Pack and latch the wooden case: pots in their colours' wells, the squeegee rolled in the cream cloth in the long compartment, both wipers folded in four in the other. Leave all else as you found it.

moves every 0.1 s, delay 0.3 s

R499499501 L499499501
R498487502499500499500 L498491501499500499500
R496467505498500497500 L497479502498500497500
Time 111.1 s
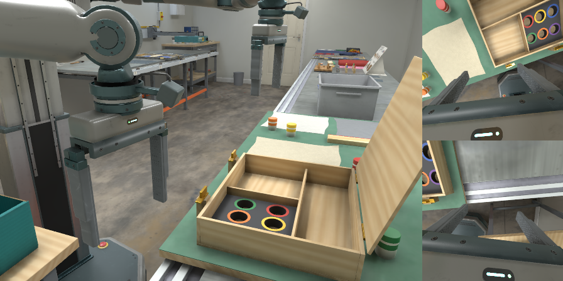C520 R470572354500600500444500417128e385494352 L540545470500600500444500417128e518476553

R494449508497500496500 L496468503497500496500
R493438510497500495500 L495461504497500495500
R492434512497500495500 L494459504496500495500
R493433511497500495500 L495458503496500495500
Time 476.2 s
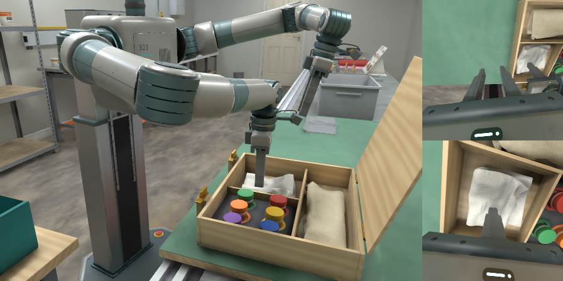C520 R536610449500600500476500403000e481529386 L572566487478597505479500402039e579494568

R502500509
R503500513
R504500514
R503500511
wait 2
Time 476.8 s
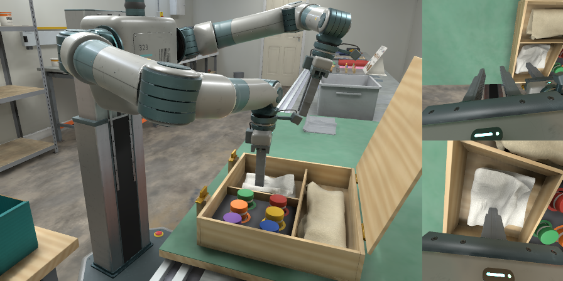C520 R537610451500600500476500403000e483529388 L572566487478597505479500402039e579494568

hold
hold
hold
R499500502497500501500
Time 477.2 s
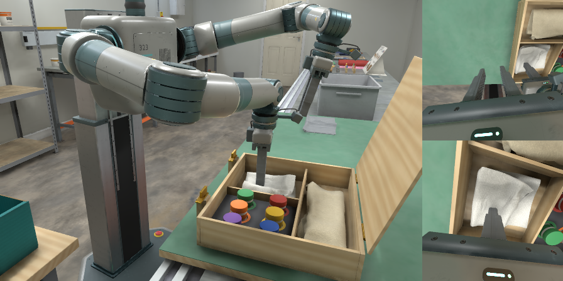C520 R537610453500600500476500403000e484529389 L572566487478597505479500402039e579494568

R499500501493500502513
R498499498492500502500
R498499495494500501510
R497499493
R497500492500500500509
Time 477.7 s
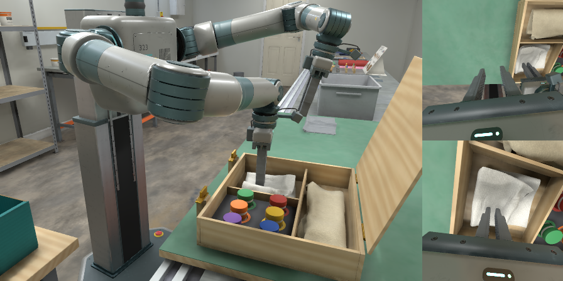C520 R537610453498600495476495403013e487528391 L572566487478597505479500402039e579494568

R497500492501500499500
R497501493502500499508
R497500493502500499500
R497500493502500499510
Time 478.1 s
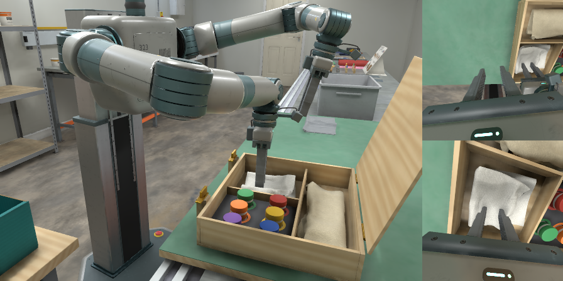C520 R537610451498600493476493403032e486528390 L572566487478597505479500402039e579494568

R497500492
R497501493501500500500
R498500494501500500497
hold
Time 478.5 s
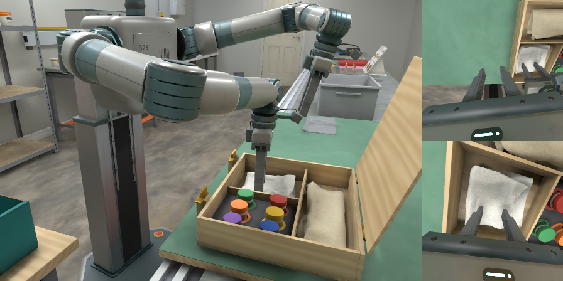C520 R536610449499600496476495403050e483528388 L572566487478597505479500402039e579494568

hold
hold
R499500499
hold
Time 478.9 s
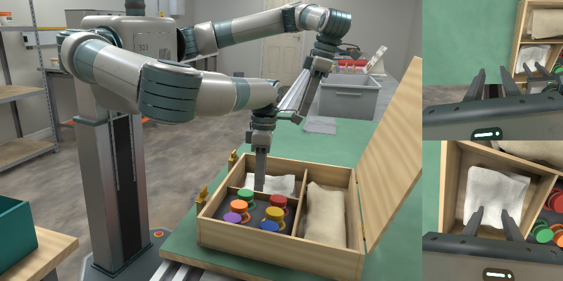C520 R536610448499600497476497403047e482528387 L572566487478597505479500402039e579494568

R499500499499500500503
hold
R499500500
R499500501500500500497
hold
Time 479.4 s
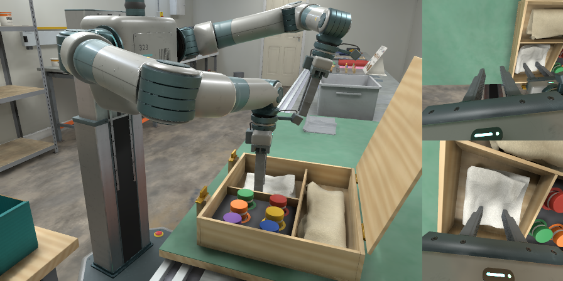C520 R536610447499600496476496403050e482528386 L572566487478597505479500402039e579494568

R499500500
hold
hold
R499500498500499500500
R498500496500498499503
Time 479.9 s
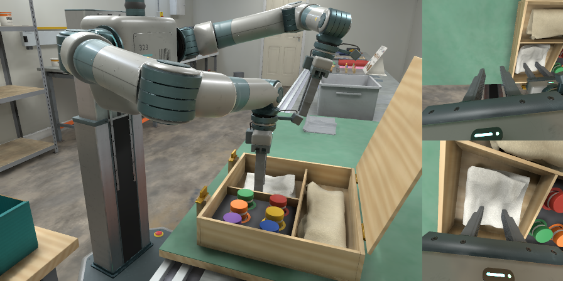C520 R536610448499600497476497403047e482528386 L572566487478597505479500402039e579494568

R498500494501496499500
R497500492501494499500
R497500490501493500497
R496500489500492500500
R496500488500492500500
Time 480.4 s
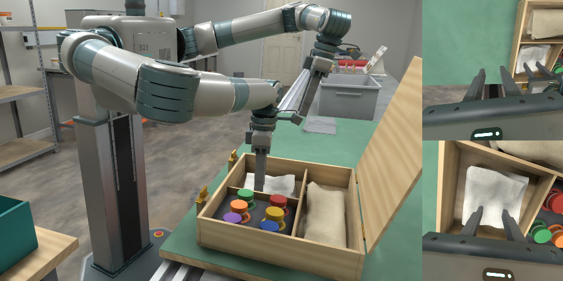C520 R536610447500600497478497402050e480528385 L572566487478597505479500402039e579494568

R496500489500493500500
R497500492500495500500
hold
R499500498499499500503
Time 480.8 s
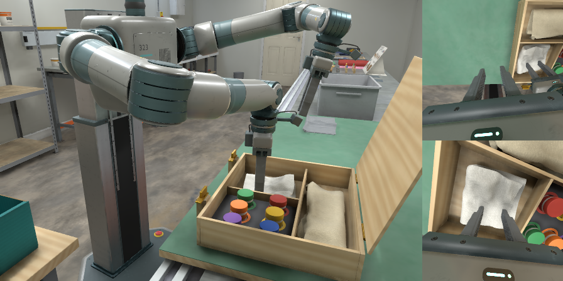C520 R535610443500600498486498401047e478528383 L572566487478597505479500402039e579494568

R499500499
hold
R499500500500500500497
hold
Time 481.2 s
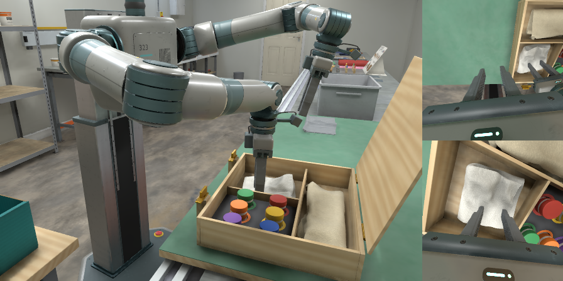C520 R535610442500600498489498401050e477528382 L572566487478597505479500402039e579494568

hold
hold
hold
R499491501
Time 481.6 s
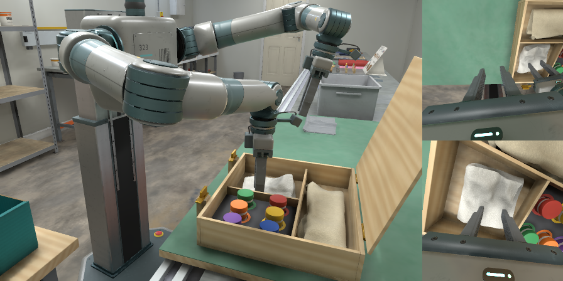C520 R535610442500600498490498401047e477528382 L572566487478597505479500402039e579494568

R499482501500500500503
R499467503500501500500
R499456506500502500500
R500447509500505499500
R500442512501507500500
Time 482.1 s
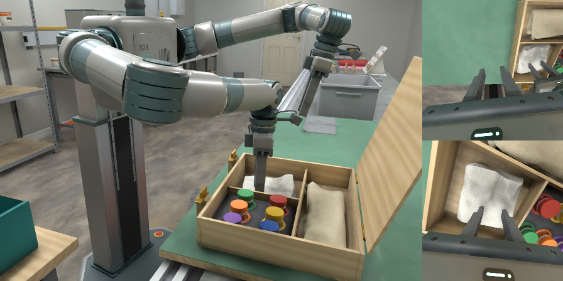C520 R535607441500600498490498401050e477525382 L572566487478597505479500402039e579494568

R500444514501509500500
R500449514501509500500e506469506
R500459513501507500500
R500468510501505500500
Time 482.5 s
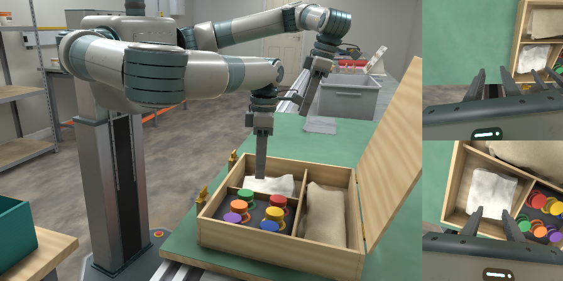C520 R535591444500600499484499401050e478516383 L572566487478597505479500402039e579493568

R499480507501503500500
R499489504
hold
hold
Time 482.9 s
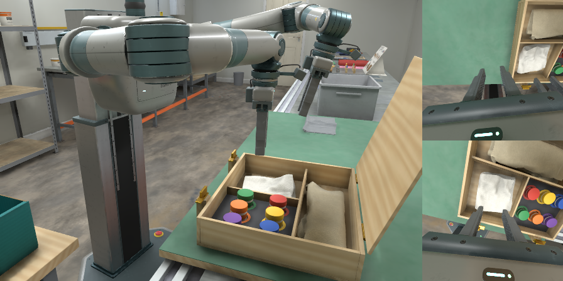C520 R535579448500600500477500403050e479509384 L572566487478597505479500402039e579494568

hold
hold
B499502500
B498508500
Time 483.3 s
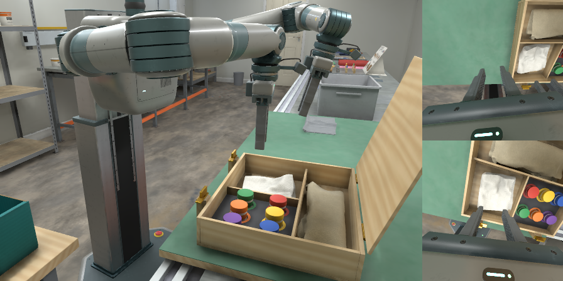C520 R535577448500600500476500403050e479508384 L572566487478597505479500402039e579494568

B496517500
B494527500
B492536500
B490544499
B489551499
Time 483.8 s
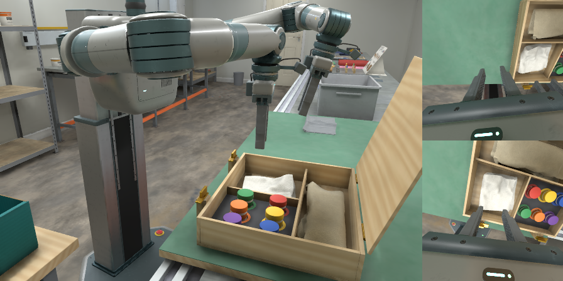C520 R536577452500600501476501403050e481508391 L573566490478597505479501402039e581494575

B487556499
B486561500
B485565500
B485568500
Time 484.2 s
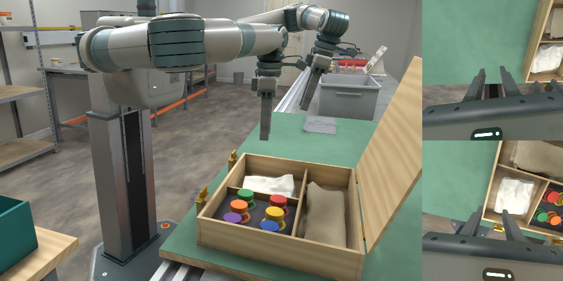C520 R543577471500600500476500403050e488508411 L580566510478597505479500402039e588494594

B484569499
B484569499
B484568500
B485566500
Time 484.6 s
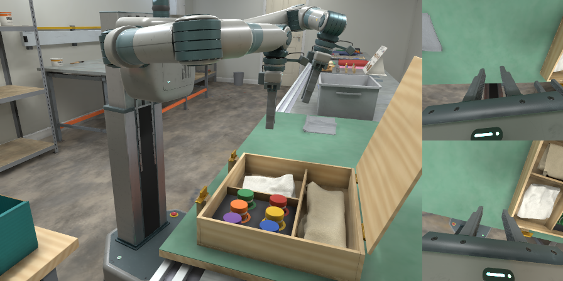C520 R552577498500600500476500403050e497508438 L589566537478597505479500402039e597494622

B486562500
B487557499
B488551500
B490544500
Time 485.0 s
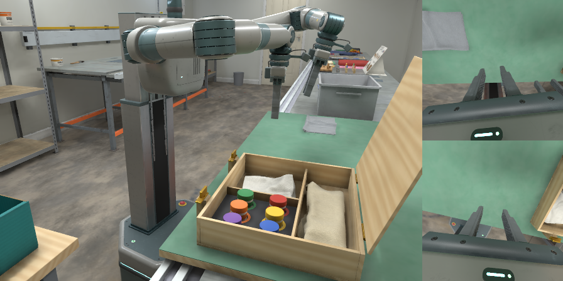C520 R561577526500600500476500403050e506508465 L598566565478597505479500402039e607494649

B492536500
B494528499
B496519499
B498510500
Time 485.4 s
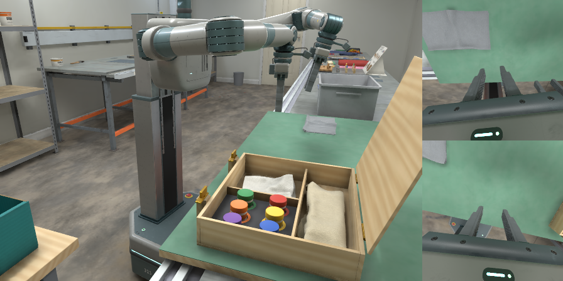C520 R568577547500600500476500403050e512509484 L605566585478597505479500402039e613494667

hold
hold
hold
hold
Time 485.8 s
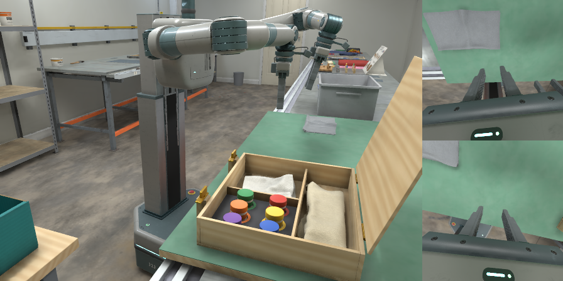C520 R570577553500600500475500403050e513509489 L607566591478597505479500402039e615494672

hold
L501500501502497499500
L503500499505493498500
L506502497506487498500
